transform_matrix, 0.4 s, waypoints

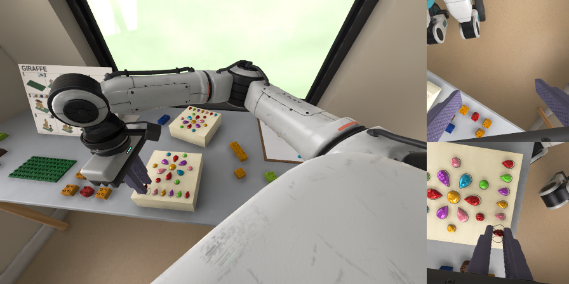R 400 -10 102, 0 0 -100, -73 68 0, 18. L 344 290 299, 0 0 -100, 0 100 0, 128. Base. Head -37 46. Camera 134 -49 467, 55 -42 -72, -61 -80 0
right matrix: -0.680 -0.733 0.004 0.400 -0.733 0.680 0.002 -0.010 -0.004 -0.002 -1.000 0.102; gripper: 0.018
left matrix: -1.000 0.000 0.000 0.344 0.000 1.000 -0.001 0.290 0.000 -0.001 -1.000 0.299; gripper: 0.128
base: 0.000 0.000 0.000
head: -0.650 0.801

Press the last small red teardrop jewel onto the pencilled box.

right matrix: -0.680 -0.733 0.003 0.400 -0.733 0.680 0.001 -0.010 -0.002 -0.001 -1.000 0.080; gripper: 0.000
left matrix: -1.000 0.000 0.000 0.345 0.000 1.000 -0.001 0.289 0.000 -0.001 -1.000 0.298
head: -0.649 0.801
